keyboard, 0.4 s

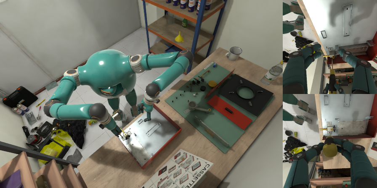R -248 773 284, 5 100 2, 66 -2 -75, 23, tips 0 -22 145, 12 17 146, -12 20 146. L -98 830 381, -32 93 -17, 44 -1 -90, 46, tips 0 32 145, 12 -31 147, -12 -31 146. Base. Camera 972, -11 83 54, 99 13 0

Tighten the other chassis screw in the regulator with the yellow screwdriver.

R> d3 e37 x15 L> x1
